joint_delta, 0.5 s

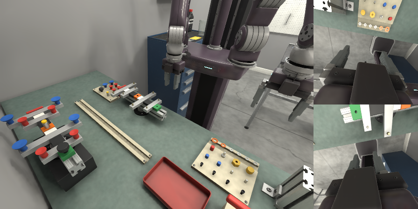R joints -32 11 33 114 1 23 31, 318 -28 153, 0 1 -100, 1 -100 -1, 43. L joints 35 6 25 113 0 36 -35, 320 371 219, 0 1 -100, 0 -100 -1, 94. Torso joints 740. Base. Camera 837 317 501, -61 -51 -61, -66 75 3

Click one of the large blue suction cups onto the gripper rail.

R732468504536489494278500 L500500500500499500501500 B500500500
